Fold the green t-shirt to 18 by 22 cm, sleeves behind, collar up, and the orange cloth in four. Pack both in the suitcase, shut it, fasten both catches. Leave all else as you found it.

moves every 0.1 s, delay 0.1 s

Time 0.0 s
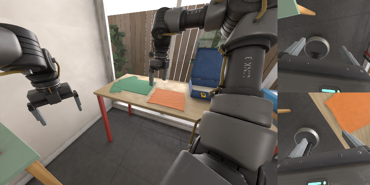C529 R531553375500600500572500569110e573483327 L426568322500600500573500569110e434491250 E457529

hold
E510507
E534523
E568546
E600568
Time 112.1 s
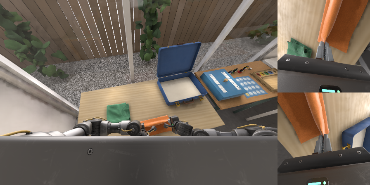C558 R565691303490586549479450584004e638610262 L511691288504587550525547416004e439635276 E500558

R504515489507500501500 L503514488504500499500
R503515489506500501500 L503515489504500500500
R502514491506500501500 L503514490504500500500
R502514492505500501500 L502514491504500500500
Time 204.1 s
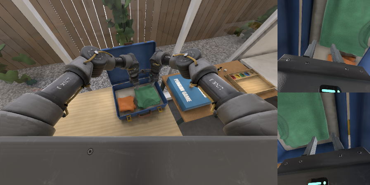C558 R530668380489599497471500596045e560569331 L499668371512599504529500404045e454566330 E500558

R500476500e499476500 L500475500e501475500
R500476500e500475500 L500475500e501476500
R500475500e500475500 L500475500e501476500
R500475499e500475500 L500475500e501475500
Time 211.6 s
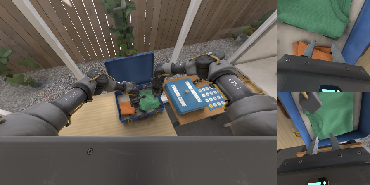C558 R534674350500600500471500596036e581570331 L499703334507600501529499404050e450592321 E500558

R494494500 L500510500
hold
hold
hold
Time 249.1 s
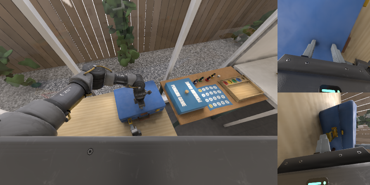C558 R487699296462550578485414548000e571643244 L507681332506600502529500404049e450584326 E500558

R500488503502500501500e502500505
R499489504503500501500
R499489504503500501500
R499490503503500501500
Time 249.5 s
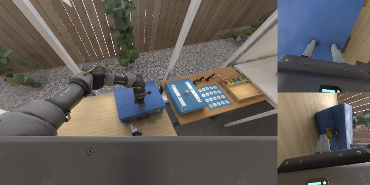C558 R487695297462548579486412546000e572643245 L507681332506600502529500404049e450584325 E500558

R499491504503500501500
R499493504504500501500
R499493505504500501500
R499492506505500501500
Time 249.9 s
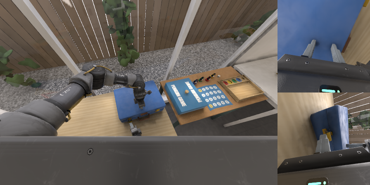C558 R486691298461543581488410542000e572643245 L507681332506600502529500404049e450584325 E500558

R498490507507500502500
R498491508507500502500
R498492508506500502500
R498494507
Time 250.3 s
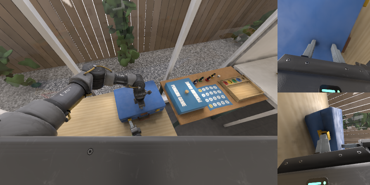C558 R486688301460536584489407535000e571643246 L507681332506600502529500404049e450584325 E500558

R498496505
R499497504
R499498504
R500499504
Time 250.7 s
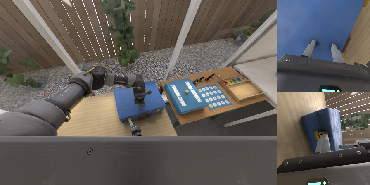C558 R485686302460534585490406533000e570643247 L507681332506600502529500404049e450584325 E500558

R499499505
R499499505
R499499506
hold
hold
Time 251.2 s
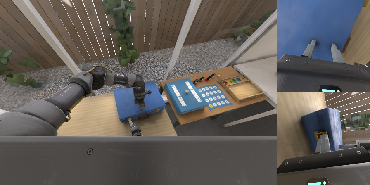C558 R485686303460534585490406533000e570643247 L507681332506600502529500404049e450584326 E500558

hold
R501500499 L499496499500500499540
R503500493 L499488499500500499540
R506501486 L498478500500500500540
R508501482 L498474499500500500540
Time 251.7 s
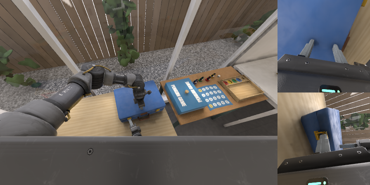C558 R485686302460534585490406533000e570643246 L507680331507600502529500404067e448583326 E500558

R509501486e508500486 L497475498500500500529
R510501492e510500487 L495477498
R513501499 L492479498
R516502503 L490480498500500499500
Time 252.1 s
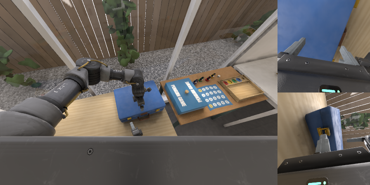C558 R489687297460534585490406533000e573643242 L506670331506600502529500404110e445577328 E500558

R522503506501500500500 L486481495500500498500
R525502506 L483481493
R528503506 L479481491e475487503
R528502507501500501500 L475482490500500499500e473484503
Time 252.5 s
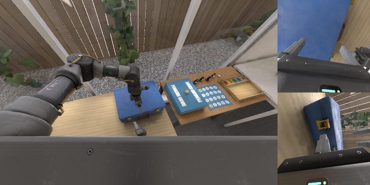C558 R496687298460533585490406532000e581643241 L501662329508600502529500404110e438573329 E500558

R528502508 L471484489e471479503
R526502508501500500500 L469486488500500498500e467477502
R525502511501501500500 L467487487
R524502513 L464489485
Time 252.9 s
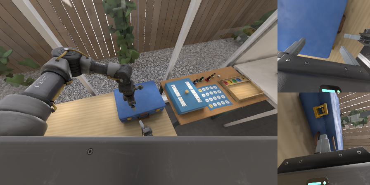C558 R507688301460532586491406531000e590641244 L491656325510599503529500404110e427566330 E500558

R518501515501501500500 L463491484500500499500
R511500514501501500500 L463493485
R503500515 L464495486500500499500
R499500515e497499511 L466496487
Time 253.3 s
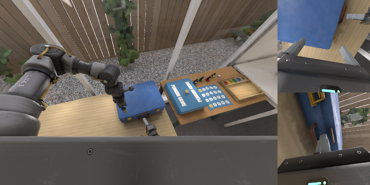C558 R514688307461531586491405530000e595639247 L477652319512599503529500404110e413562328 E500558

R497500515e495499512 L469498487499500499500
R497500514 L474499489
R498500509 L484500493
hold
